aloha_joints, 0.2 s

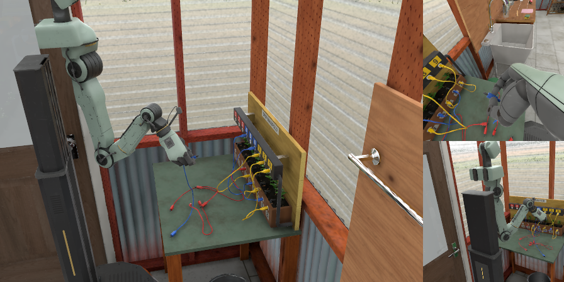R joints 34 1 139 -1 -104 70, 476 -218 321, 56 29 -78, 4 -95 -32, 0, tips 22 42 129, 25 66 132, 8 54 76, -14 52 67. Torso joints 832. Base. Camera 287 -1622 1121, 17 88 -45, 98 -20 -2
[0.592, 0.025, 2.421, -0.016, -1.822, 1.219, 0.00, 0.022, 0.042, 0.129, 0.025, 0.066, 0.132, 0.008, 0.054, 0.076, -0.014, 0.052, 0.067, 0.832, 0.000, 0.000, 0.000]

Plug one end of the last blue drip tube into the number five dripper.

[0.713, 0.082, 2.486, 0.241, -1.866, 1.068, 0.00, 0.026, 0.065, 0.115, 0.030, 0.044, 0.115, 0.008, 0.053, 0.076, -0.014, 0.052, 0.067, 0.832, 0.000, 0.000, 0.000]
